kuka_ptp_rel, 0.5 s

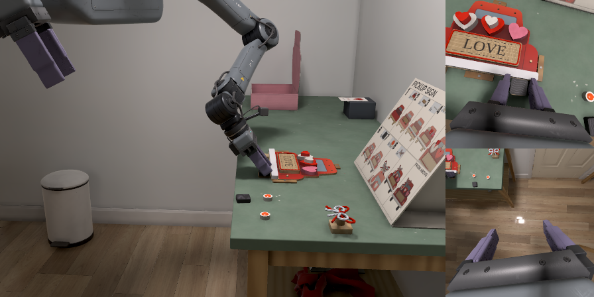R joints 44 111 -45 133 -54 16 -99, 353 -401 361, 32 30 -90, 70 -71 1, 94. L joints 37 47 -102 112 16 -83 -71, 358 232 27, 51 32 -80, 53 -85 0, 40. Torso joints 689. Camera 953 -817 456, -55 78 -30, 82 58 0

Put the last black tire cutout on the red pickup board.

L: PTP_REL {A1 3.13, A2 1.47, A3 -0.98, A4 4.94, A5 -2.51, A6 -0.39, A7 -2.08}
